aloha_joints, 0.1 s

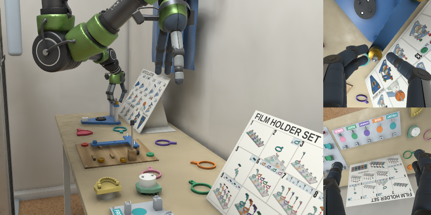R joints 38 -4 135 -35 -105 -137, 302 -470 392, 0 1 -100, 14 99 1, 126, tips 0 -75 146, 12 74 147, -12 74 147. L joints 47 7 75 17 -46 153, 427 559 123, -2 -1 -100, 89 46 -2, 33, tips 0 26 146, 12 -24 146, -12 -24 147. Torso joints 831. Base. Camera 17 -1170 481, 35 91 -22, 94 -35 3
[0.820, 0.128, 1.313, 0.294, -0.809, 2.669, 0.26, 0.000, 0.026, 0.146, 0.012, -0.024, 0.146, -0.012, -0.024, 0.147, 0.665, -0.075, 2.361, -0.613, -1.840, -2.400, 1.00, 0.000, -0.075, 0.146, 0.012, 0.074, 0.147, -0.012, 0.074, 0.147, 0.831, 0.000, 0.000, 0.000]

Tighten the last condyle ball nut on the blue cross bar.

[0.821, 0.129, 1.309, 0.294, -0.808, 2.668, 0.24, 0.000, 0.023, 0.146, 0.012, -0.022, 0.146, -0.012, -0.022, 0.147, 0.665, -0.075, 2.361, -0.613, -1.840, -2.400, 1.00, 0.000, -0.075, 0.146, 0.012, 0.074, 0.147, -0.012, 0.074, 0.147, 0.831, 0.000, 0.000, 0.000]
